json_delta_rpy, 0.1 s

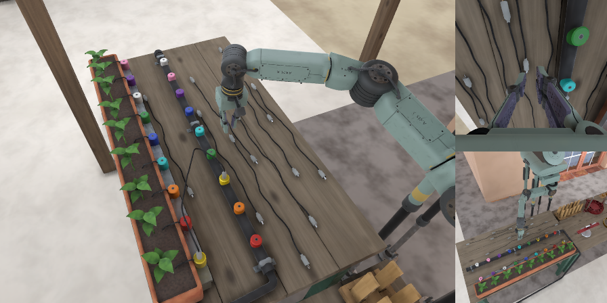R 578 -562 80, 3 -5 -100, 100 -8 4, 19. Base. Camera 885 103 841, -26 -57 -78, -91 41 0

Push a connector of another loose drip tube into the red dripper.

{"arm": {"position": {"x": -1.3, "y": -0.9, "z": -3.6}, "rotation": {"roll": 0.1, "pitch": 0.1, "yaw": 0.9}}}
